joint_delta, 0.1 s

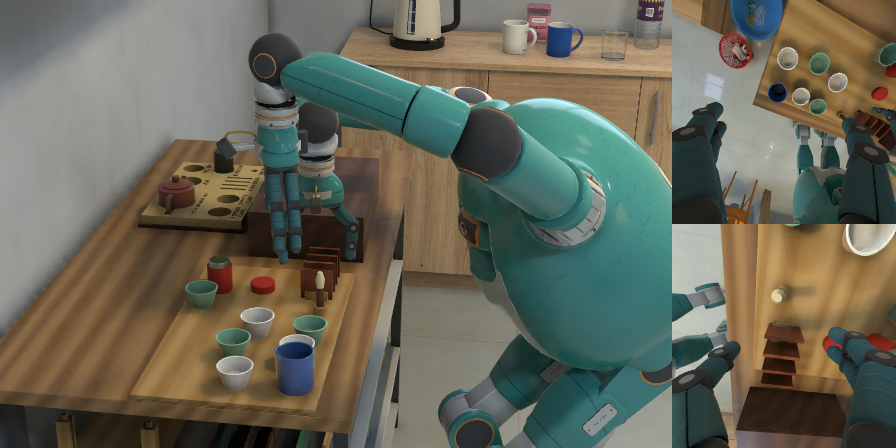R joints 126 40 -68 102 100 -98 100, 442 19 100, 0 -1 -100, 99 -15 0, 98, tips 0 -58 145, 12 57 147, -12 57 147. L joints 159 73 -104 77 -60 104 -55, 547 275 273, 0 0 -100, 0 -100 0, 126, tips 0 75 145, 12 -74 147, -12 -74 147. Torso joints 315. Base. Camera 763 1675 876, -19 -90 -39, -98 21 0

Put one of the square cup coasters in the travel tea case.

R491500496507488511516501t500500500i500500500m500500500 B500500500
